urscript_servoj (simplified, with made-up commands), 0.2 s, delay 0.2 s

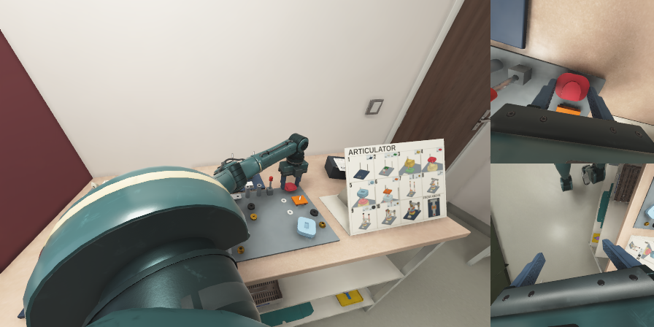R joints 137 37 -105 100 -51 98 -119, 389 -148 372, 0 0 -100, 0 100 0, 110. L joints 51 46 -32 60 53 -99 -107, 534 469 39, 0 0 -100, 97 -26 0, 59. Torso joints 424. Base. Head 60 32. Camera 74 77 514, 42 73 -53, 86 -50 0
right: servoj([2.3844, 0.6394, -1.8286, 1.7404, -0.8988, 1.7135, -2.0777])
right: rq_move(0)
left: servoj([0.8964, 0.7958, -0.5579, 1.0541, 0.9266, -1.7259, -1.8615])
left: rq_move(118)
set_torso([0.424])
set_base([0.000, 0.000, 0.0000])
set_head([1.0442, 0.5636])

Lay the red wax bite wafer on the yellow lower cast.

left: servoj([0.9376, 0.8235, -0.4681, 0.9868, 0.8778, -1.7869, -1.4255])
left: rq_move(127)
set_head([1.0416, 0.5641])
